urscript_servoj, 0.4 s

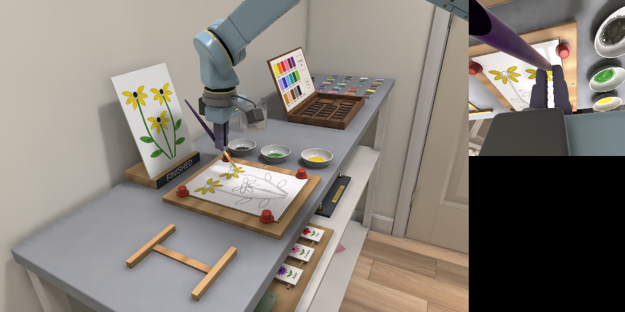R joints -32 57 -38 78 21 62 -31, 676 122 70, 7 -1 -100, 1 -100 1, 7. Torso joints 503. Camera 304 664 355, 48 -76 -44, -86 -51 -5
servoj([-0.5606, 0.9946, -0.6639, 1.3665, 0.3718, 1.0902, -0.5421])
rq_move(230)
set_torso([0.503])

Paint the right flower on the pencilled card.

servoj([-0.5572, 0.9845, -0.6654, 1.3637, 0.3579, 1.1034, -0.5434])
rq_move(255)
